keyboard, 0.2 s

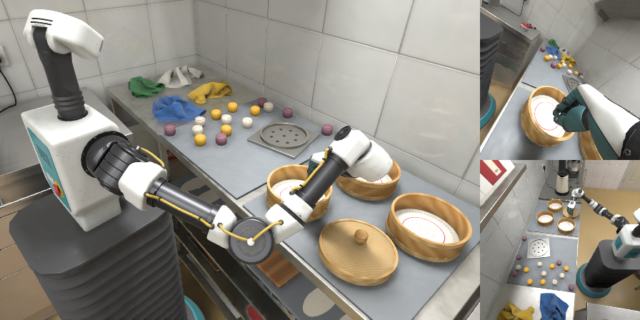R 214 585 716, -15 97 20, -39 -24 89, 0, tips 14 42 124, 21 51 126, 4 50 125, -12 51 122, -27 53 110. Base. Camera 759, 1 58 82, 100 -1 0

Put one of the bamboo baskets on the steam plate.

> z8 thumb -1 -13 2 index 1 14 2 middle 0 12 1 ring 0 7 0 little -1 7 0
